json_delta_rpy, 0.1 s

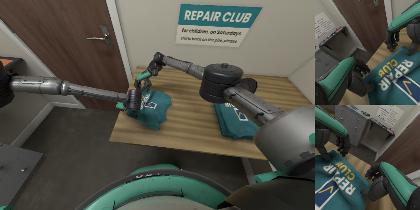R 592 5 46, -16 5 -99, 26 97 0, 37, tips 15 21 124, 21 72 125, 4 73 125, -12 71 122, -28 72 110. L 465 77 46, 13 -11 -99, -68 -73 0, 37, tips 15 -20 125, 21 -71 126, 4 -73 125, -12 -69 122, -28 -71 109. Base. Head -9 49. Camera 111 -11 533, 58 -10 -81, -15 -99 1

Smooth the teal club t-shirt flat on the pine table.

{"right": {"position": {"x": 0.5, "y": 0.7, "z": 3.0}, "grip": 0.39}, "left": {"position": {"x": 0.2, "y": 0.0, "z": 3.1}, "grip": 0.39}}
